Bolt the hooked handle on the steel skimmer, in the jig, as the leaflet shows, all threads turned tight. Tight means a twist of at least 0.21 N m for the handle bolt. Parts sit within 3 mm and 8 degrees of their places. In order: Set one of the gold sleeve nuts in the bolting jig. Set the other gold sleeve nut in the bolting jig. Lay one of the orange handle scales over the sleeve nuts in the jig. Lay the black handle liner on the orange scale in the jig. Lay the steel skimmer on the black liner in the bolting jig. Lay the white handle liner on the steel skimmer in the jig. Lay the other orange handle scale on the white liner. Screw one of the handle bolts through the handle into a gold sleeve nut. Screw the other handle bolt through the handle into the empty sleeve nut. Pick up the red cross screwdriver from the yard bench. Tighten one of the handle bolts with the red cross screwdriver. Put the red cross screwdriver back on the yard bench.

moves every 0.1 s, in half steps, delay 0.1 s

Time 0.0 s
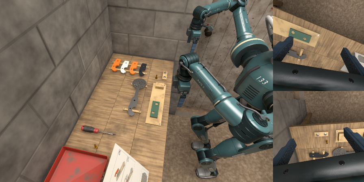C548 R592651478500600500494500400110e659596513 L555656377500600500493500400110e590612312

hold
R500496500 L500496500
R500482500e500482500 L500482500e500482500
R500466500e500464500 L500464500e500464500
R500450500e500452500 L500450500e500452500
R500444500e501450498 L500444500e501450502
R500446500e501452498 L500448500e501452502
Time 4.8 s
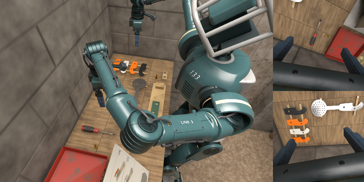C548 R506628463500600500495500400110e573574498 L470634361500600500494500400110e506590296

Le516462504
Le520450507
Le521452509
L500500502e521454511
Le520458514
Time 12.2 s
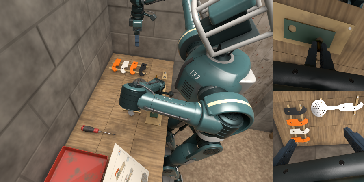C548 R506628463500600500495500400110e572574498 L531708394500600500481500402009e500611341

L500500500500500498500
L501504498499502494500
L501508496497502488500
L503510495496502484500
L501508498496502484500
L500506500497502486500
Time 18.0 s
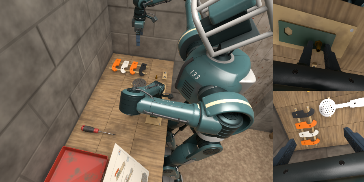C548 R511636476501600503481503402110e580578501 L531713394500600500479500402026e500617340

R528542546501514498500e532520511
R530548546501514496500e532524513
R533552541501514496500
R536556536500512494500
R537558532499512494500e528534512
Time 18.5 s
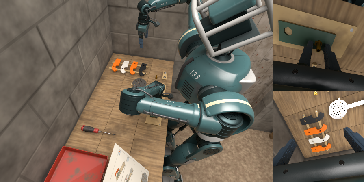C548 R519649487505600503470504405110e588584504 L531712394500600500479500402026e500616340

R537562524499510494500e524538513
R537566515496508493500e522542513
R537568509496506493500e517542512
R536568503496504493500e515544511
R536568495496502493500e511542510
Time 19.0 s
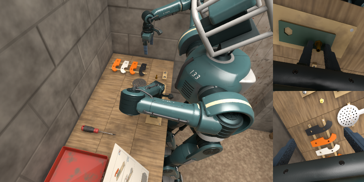C548 R529666491511599499463503407110e594595507 L531712394500600500479500402026e500616340

R532566490496500491500e504538509
R529562484496498493500e504542509
R528560481496496493500e502540508
R527556477494494493500e500536506
R524552473494494493500e493532506
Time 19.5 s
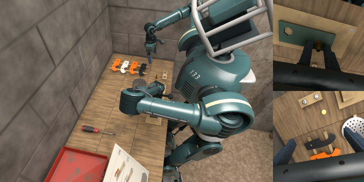C548 R536682487518598496466502406110e595605509 L531712394500600500479500402026e500617340

R522548472497492495500e495532505
R520542474497492495500e493530504
R519538477497492495500e493524504
R515532478497492497500e493518504
R515528478499492496500e488516503
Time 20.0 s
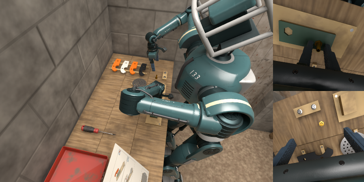C548 R541693480523597494473500404110e593611510 L531712394500600500479500402026e500616340

R512524481499494496500e491514504
R511520485498494499500e494512501
R509514487498496499500e496510501
R508510490500496498500
R504508493
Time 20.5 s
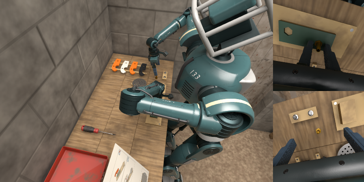C548 R544698476525597494477500403110e591614511 L531712394500600500479500402026e500616340

R501504496500498500500
hold
R500500500
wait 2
R500502502500500500493 L500476500
R500506502500500500480 L501450498
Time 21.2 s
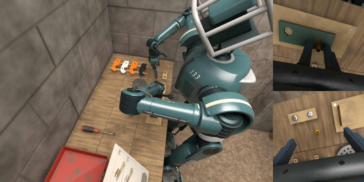C548 R544699476525597495478500402110e591615511 L531712394500600500479500402026e500616340

R500508500 L497424486
R500510498500500500477 L489408474
R500512500 L484400461e498426436
R500512500500500500481 L479400452e504426425
R502512500 L478404444e512428417
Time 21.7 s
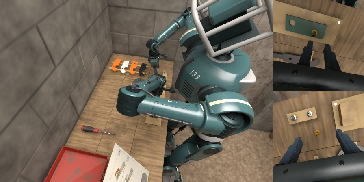C548 R544701476525597495478500402072e589615511 L529690388500600501480501402026e499599326

R502512500500500500481 L477408440e516440409
R500512500 L472418431498500500500
R498512500500500500483 L467430420
R500512500 L462446408
R500510500500500500492 L461460403
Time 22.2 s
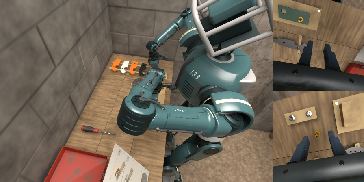C548 R544705476525597494478500402037e588616511 L522669370499600501480501402026e505588298

R500508500 L460472399
L457482395498500500500e561510383
R500502500 L457492393e568518392
L457498393e572526401
L457500393
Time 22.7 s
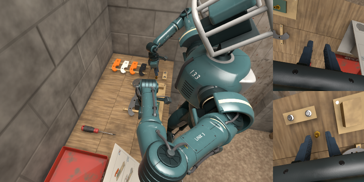C548 R544706476525597494478500402032e587616511 L512663344500600501479501402026e522592268

L457500393
L456500398
L459500405
L469502425
L479502448
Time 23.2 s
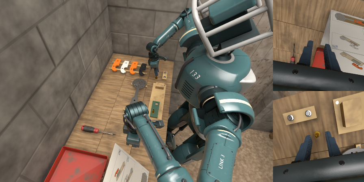C548 R544706476525597494478500402032e587616511 L502663318500600502479502402026e540602252

L489500474
hold
L498500500498500500500
hold
R500502502500500500495
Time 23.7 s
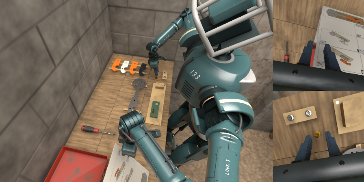C548 R544706476525597494478500402032e587616511 L500663313499600501479501402026e541603251

R501510506
R502520510500500500497
R502530510
R501534506
R501534504
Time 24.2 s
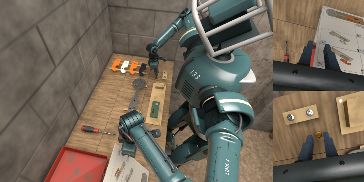C548 R544711478525597494478500402024e586617511 L500663313499600501479500402026e541603251

R500530502
R500518500
hold
hold
R500500500500500500476
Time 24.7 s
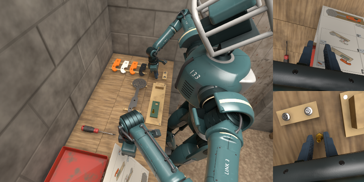C548 R545716478525597494478500402024e583618512 L500663313499600501479500402026e541603251

hold
hold
hold
hold
hold
R500476500
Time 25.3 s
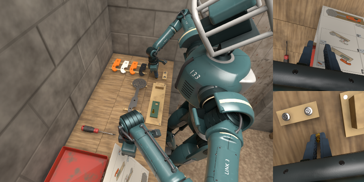C548 R545716478525597494478500402009e583618512 L499663313499600501479500402026e541603251

R497452497
R491432482
R486428460500498498500
R477446434500496498500
R470472413500494500500
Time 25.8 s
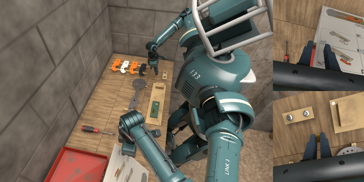C548 R542701470525597495480500402009e585617512 L500663313499600501479500402026e541603251

R469492401500492500500
R470498398498492500500e399534491
R474500397498494500500e392532480
R478500396500494500500e389536470
R488500396500494498500
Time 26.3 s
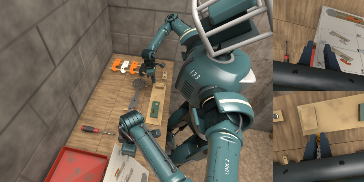C548 R534700444526597497486500401009e558626508 L499663313499600501479500402026e541603251

R494500396498494499500
R503500396498494500500
R513502398500492500500
R524512407500494500500
R528526425498494500500
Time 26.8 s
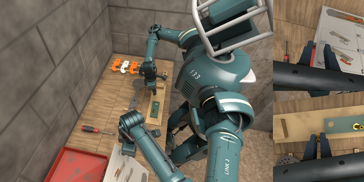C548 R536701418526597498492500400009e534637492 L499663313499600501479500402026e541603251

R522534455e469530460
R510534481
R501522496
hold
hold
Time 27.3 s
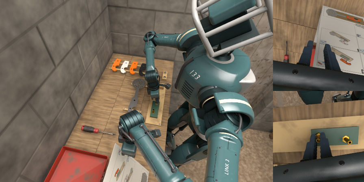C548 R539707411526597498493500400009e530642487 L499663313499600501479500402026e541603251

R500500500
hold
R499504502499496494500
R499508502498494490500
R499508504497492488500
R499508504497492488500
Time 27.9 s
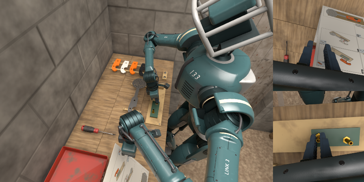C548 R538708412531595498497498400009e530643487 L499663313499600501479500402026e541603251

R499506502497496486500
R498506500497498486500
R498504500498500492500
R500504500
hold
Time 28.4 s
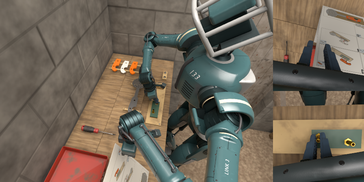C548 R538710412539592496499496400009e530643487 L499663313499600501479500402026e541603251

R500504500
hold
R500504500
hold
R500504500
R500500500
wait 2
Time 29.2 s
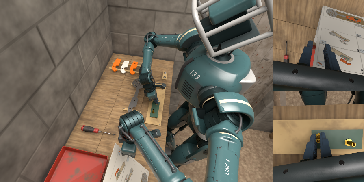C548 R538710412539592496499496400009e530644487 L499663313499600501479500402026e541603251

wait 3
R496500501
R492502502
R492502500
hold
R495502503
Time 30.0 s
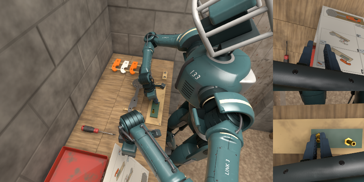C548 R538711412540592496499496400009e530644486 L500663313499600501479500402026e541603251

R497502505501500504500
R497502505502500510500
R499504502506500517500
R500504502507500521500
R500504502505500519500
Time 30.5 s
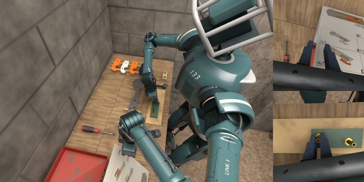C548 R538711412531595498499498400009e530644486 L500663313499600501479500402026e541603251

R500504502503500512500
R500506502
hold
hold
hold
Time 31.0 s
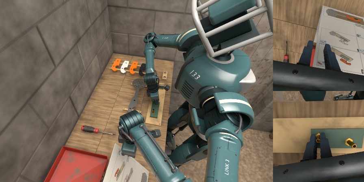C548 R538712412526597499499499400009e530644486 L499663313499600501479500402026e541603251

R500502502500500500517
hold
R500500500
hold
hold
hold
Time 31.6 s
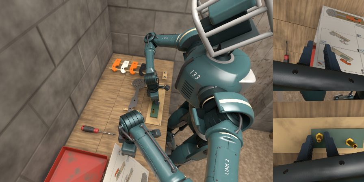C548 R538712412526597499499499400026e530644486 L499663313499600501479500402026e541603251

R500476502
R496456507500502502500
R480458528502512501503
R463476549505526503505
R450490564505534503500
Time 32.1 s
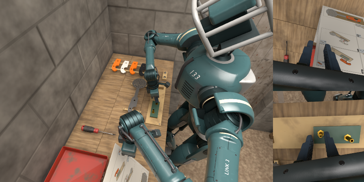C548 R536705416525597498493500400031e534639492 L499663313499600501479501402026e541603251

R448496571505538503500
R446500573505538503500
R444502574507538504505
R444502574507538504500
R446500573505538505500
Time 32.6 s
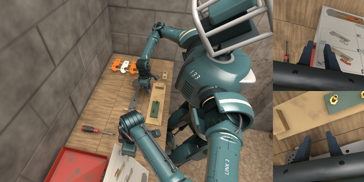C548 R522704435521598495461504408036e546632502 L500663313499600501479500402026e541603251

R444500574505538505500
R444500574505536503505
R444500574505536503500
R445500576505538505503
R447502575507538504500
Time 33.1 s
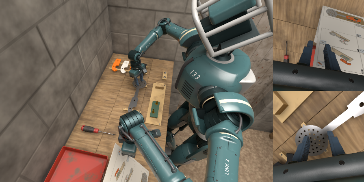C548 R508704454516598493432506427044e554628506 L499663313499600501479501402026e541603251

R446500573507538504500
R444500574505538505500e498490500
R445500576505538505505
R445500576505536505500
R444500574505536505500
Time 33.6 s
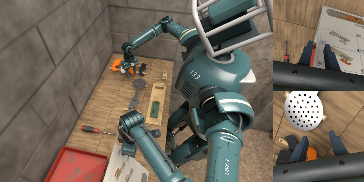C548 R494704473510599493411506455049e554627506 L499663313499600501479500402026e541603251

R445500576507538504500
R445500576507538502505
R445500576505538503500
R445500576505538505503
R445500578507538504500
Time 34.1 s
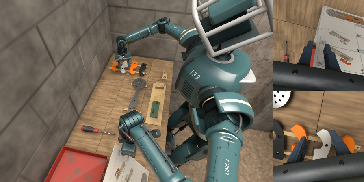C548 R480704493505600495401505487057e548628503 L499663313499600501479500402026e541603251

R445500576507536504500
R446500573507536504500
R451500568505534505503
R462500553505526505500
R474500535505516503500
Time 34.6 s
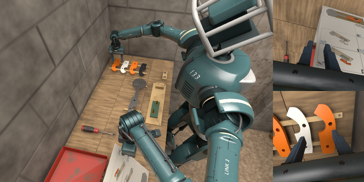C548 R467704512501600498402501519060e537631497 L499663313499600501479500402026e541603251

R486500518502508501500
hold
hold
R500500500
R500504500
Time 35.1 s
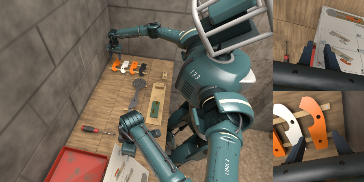C548 R464704515500600500403500525060e535631495 L500663313499600501479500402026e541603251

R502518501
R504536501
R505548503
R504550501
R502540501
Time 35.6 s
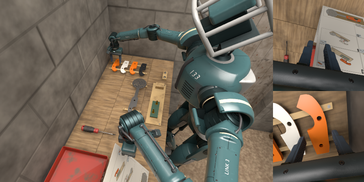C548 R465713515500600500403500525060e533635493 L499663313499600501479500402026e541603251

R500528500
hold
R500504500
hold
R500500500502500500476
hold
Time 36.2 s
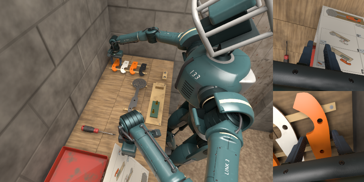C548 R465716515500600500403500525060e532637491 L499663313499600501479500402026e541603251

hold
hold
hold
hold
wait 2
R500476500
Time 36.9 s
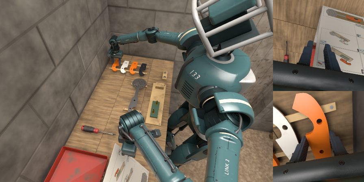C548 R465716515500600501403500525047e532637491 L499663313499600501479500402026e541603251

R502454493
R514444467
R529454437498500500500
R539472416
R543490402e542480528
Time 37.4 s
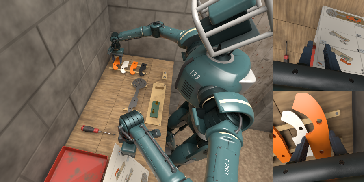C548 R470705505499600501403499525047e543630500 L500663313499600501479500402026e541603251

R546500396
R544500398
R544502398
R546502398
R544500398498500499500
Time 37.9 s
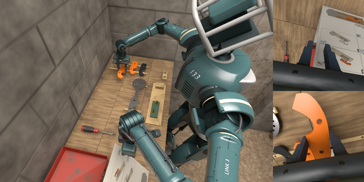C548 R481706478499600501403499525047e549628504 L499663313499600501479500402026e541603251

R544500398
R544500398
R546500398e479504489
R544500398500500498500
R543498400
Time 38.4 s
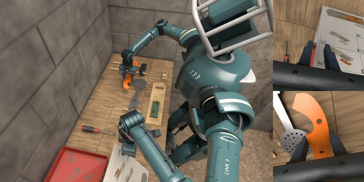C548 R493706452500600501403500525047e545630502 L500663313499600501479500402026e541603251

R545500400
R545500400
R543500400
R545498400
R542498405
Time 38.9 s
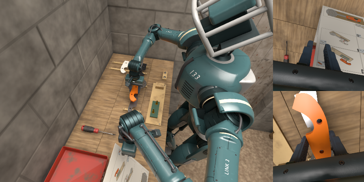C548 R504706426500600501403500525047e534636493 L499663313499600501479500402026e541603251

R540500412
R530500432e460514455
R521500451e471508466
R509498477
R504500493
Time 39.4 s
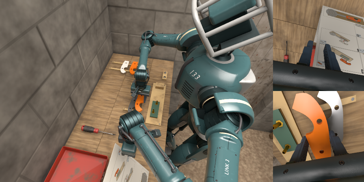C548 R511706410500600501403500525047e525640483 L499663313499600501479500402026e541603251

R500500500
hold
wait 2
B496501500
B484504502
B469508503
